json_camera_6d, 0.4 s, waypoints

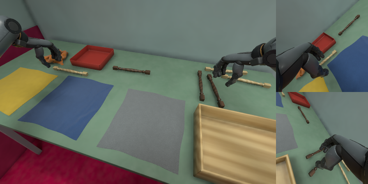R 344 -55 519, 0 70 71, -30 -68 67, 42, tips 17 18 124, 26 76 125, 6 76 125, -15 76 121. L -415 -149 626, 3 68 74, -40 68 -61, 42, tips 17 -17 124, 26 -76 125, 6 -76 124, -15 -77 121. Base. Head 3 46. Camera 493, 0 -70 -72
{"right": {"position": [0.344, -0.055, 0.519], "rotation": [-0.954, 0.214, -0.212, -0.301, -0.680, 0.669], "gripper": 0.042, "thumb": [0.017, 0.018, 0.124], "index": [0.026, 0.076, 0.125], "middle": [0.006, 0.076, 0.125], "ring": [-0.015, 0.076, 0.121]}, "left": {"position": [-0.415, -0.149, 0.626], "rotation": [0.917, 0.277, -0.288, -0.399, 0.682, -0.613], "gripper": 0.042, "thumb": [0.017, -0.017, 0.124], "index": [0.026, -0.076, 0.125], "middle": [0.006, -0.076, 0.124], "ring": [-0.015, -0.077, 0.121]}, "base": [0.000, 0.000, 0.000], "head": [0.050, 0.798]}

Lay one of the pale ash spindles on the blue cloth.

{"right": {"position": [0.347, -0.079, 0.561], "rotation": [-0.732, 0.482, -0.482, -0.681, -0.524, 0.511], "gripper": 0.042, "thumb": [0.017, 0.017, 0.124], "index": [0.026, 0.075, 0.125], "middle": [0.006, 0.076, 0.125], "ring": [-0.016, 0.076, 0.121]}, "left": {"position": [-0.418, -0.177, 0.674], "rotation": [0.937, 0.238, -0.255, -0.347, 0.712, -0.610], "gripper": 0.042, "thumb": [0.017, -0.017, 0.124], "index": [0.026, -0.075, 0.124], "middle": [0.006, -0.077, 0.125], "ring": [-0.016, -0.077, 0.121]}, "base": [0.000, 0.000, 0.000], "head": [0.050, 0.798]}
